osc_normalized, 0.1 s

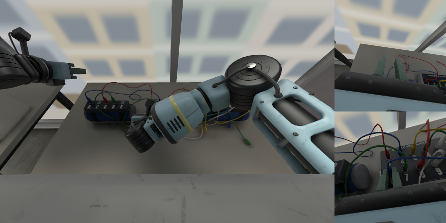R 488 77 873, 81 0 -58, 0 -100 1, 12. L 567 345 1045, 81 -8 -58, -9 -100 0, 25. Base. Head 0 54. Camera 186 0 1304, 59 0 -81, 0 -100 0

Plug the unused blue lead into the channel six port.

[0.001, 0.000, 0.006, -0.003, 0.006, 0.002, 0.99, 0.000, 0.000, 0.000, 0.000, 0.000, 0.000, 0.54, 0.000, 0.000, 0.000, 0.000, 0.000]
